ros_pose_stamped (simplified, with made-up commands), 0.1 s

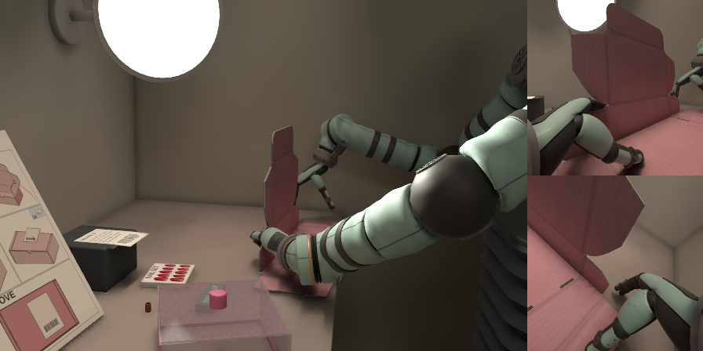R 510 -353 823, -22 25 -94, 98 3 -22, 81, tips 13 -11 103, 18 88 105, 4 89 106. L 545 -69 804, 1 -82 -57, -87 27 -41, 64, tips 21 -3 105, 18 -81 105, 3 -78 105. Base. Camera 424 884 1120, 16 -97 -17, -99 -17 3
right_pose: {position: {x: 0.5098, y: -0.3533, z: 0.8228}, orientation: {x: -0.698, y: -0.697, z: -0.010, w: 0.167}}
right_gripper: {position: 0.0806}
right_thumb: {thumb_x: 0.0128, thumb_y: -0.0107, thumb_z: 0.1032}
right_index: {index_x: 0.0179, index_y: 0.0881, index_z: 0.1046}
right_middle: {middle_x: 0.0035, middle_y: 0.0894, middle_z: 0.1058}
left_pose: {position: {x: 0.5454, y: -0.0688, z: 0.8036}, orientation: {x: 0.448, y: -0.764, z: 0.403, w: 0.230}}
left_gripper: {position: 0.0642}
left_thumb: {thumb_x: 0.0206, thumb_y: -0.0028, thumb_z: 0.1051}
left_index: {index_x: 0.0178, index_y: -0.0807, index_z: 0.1052}
left_middle: {middle_x: 0.0033, middle_y: -0.0785, middle_z: 0.1051}
base: {forward: 0.0000, left: 0.0000, turn_left: 0.000}

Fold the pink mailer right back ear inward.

right_pose: {position: {x: 0.5149, y: -0.3456, z: 0.8279}, orientation: {x: -0.724, y: -0.653, z: -0.032, w: 0.221}}
right_thumb: {thumb_x: 0.0126, thumb_y: -0.0103, thumb_z: 0.1033}
right_index: {index_x: 0.0178, index_y: 0.0890, index_z: 0.1043}
right_middle: {middle_x: 0.0035, middle_y: 0.0903, middle_z: 0.1060}
left_pose: {position: {x: 0.5428, y: -0.0709, z: 0.7961}, orientation: {x: 0.446, y: -0.763, z: 0.405, w: 0.235}}
left_gripper: {position: 0.0672}
left_thumb: {thumb_x: 0.0124, thumb_y: 0.0005, thumb_z: 0.1047}
left_index: {index_x: 0.0179, index_y: -0.0798, index_z: 0.1053}
left_middle: {middle_x: 0.0033, middle_y: -0.0782, middle_z: 0.1051}
